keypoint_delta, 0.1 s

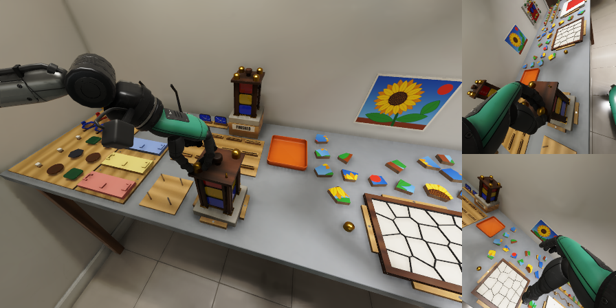R 410 42 188, 0 100 1, 16 -1 99, 96, tips 15 -12 123, 21 106 124, 4 106 125, -13 107 122, -28 104 102. L -81 283 272, -1 100 1, -91 0 -41, 13, tips 15 -33 124, 24 -61 125, 6 -60 125, -10 -42 56, -22 -42 51. Base. Head 9 33. Camera 460, -2 68 73, 100 3 0

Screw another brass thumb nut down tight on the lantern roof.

R500500501 L500499502511501512492501484t500481493i498512496m500507497r500500500l501501500 B500500500
